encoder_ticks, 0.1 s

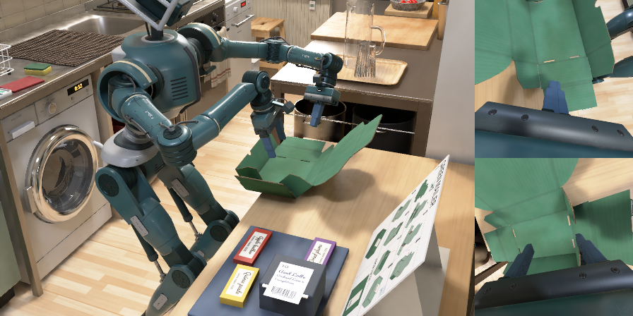R joints 80 36 -70 112 -102 92 73, 455 -86 953, 23 18 -96, 2 -98 -18, 80. L joints 70 54 -68 90 -71 82 -78, 481 204 901, -8 -55 -83, -94 33 -12, 0. Torso joints 331. Base. Camera 945 -1433 1682, -37 80 -47, 91 40 -2
2962,2457,1252,3321,886,3098,2873,80,2845,2659,1279,3077,1239,2975,1158,0,331,0,0,2048

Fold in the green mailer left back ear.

2983,2318,1182,3237,843,3151,2909,80,2819,2628,1287,2954,1262,2934,1188,0,331,0,0,2048
